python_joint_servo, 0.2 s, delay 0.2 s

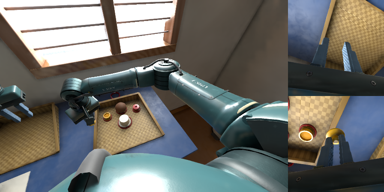R joints 82 0 -93 81 -105 79 -127, 448 106 105, 14 9 -99, -50 86 1, 13. L joints 104 56 -109 90 -82 82 -132, 499 327 183, 1 -1 -100, -27 96 -1, 28. Torso joints 367. Base. Camera 105 -30 537, 65 -26 -71, -37 -93 0
right.servo_j([1.423, -0.008, -1.625, 1.409, -1.836, 1.381, -2.223])
right.gripper.move(0.013)
left.servo_j([1.823, 0.972, -1.897, 1.579, -1.429, 1.439, -2.298])
left.gripper.move(0.028)
torso.move(0.367)
base.move(0.000, 0.000, 0.000)

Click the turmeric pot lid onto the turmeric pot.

right.servo_j([1.385, 0.100, -1.641, 1.317, -1.858, 1.333, -2.185])
right.gripper.move(0.000)
